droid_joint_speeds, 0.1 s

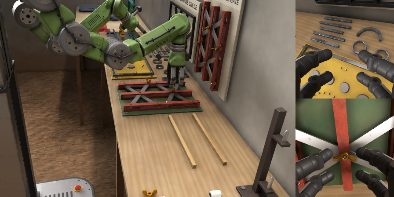R joints -18 28 23 59 125 141 62, 588 -29 923, 0 0 -100, 16 99 0, 31, tips 18 -24 146, 18 24 147, -18 24 146, -18 -24 146. L joints 10 -28 55 99 131 96 -122, 532 362 1040, 62 45 -64, 32 -89 -31, 36, tips 18 26 147, 18 -26 147, -18 -26 147, -18 26 146. Torso joints 747. Base. Camera 131 -1098 1447, 27 84 -46, 96 -28 5

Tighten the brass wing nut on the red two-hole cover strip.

[0.01, -0.08, 0.21, -0.18, 0.07, -0.08, -1.52, 0.75, 0.000, 0.000, 0.000, 0.000, 0.000, 0.000, 0.000, 0.000, 0.000, 0.000, 0.000, 0.000, 0.00, 0.00, 0.00, 0.00, 0.00, 0.00, 0.00, 0.71, 0.000, 0.000, 0.000, 0.000, 0.000, 0.000, 0.000, 0.000, 0.000, 0.000, 0.000, 0.000, 0.000, 0.000, 0.000, 0.00]
